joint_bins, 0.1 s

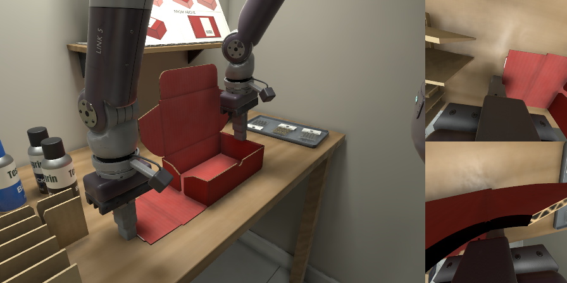R joints -18 54 22 74 -13 33 27, 495 -76 79, 0 -13 -99, 2 -99 13, 0. L joints 12 59 26 74 -1 21 -9, 475 278 12, 0 1 -100, 3 -100 -1, 0. Torso joints 753. Base. Camera 129 446 347, 60 -68 -41, -74 -67 2

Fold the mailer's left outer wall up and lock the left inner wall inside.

128 128 128 128 128 128 128 0 128 129 127 127 128 129 129 0 128 128 128 128
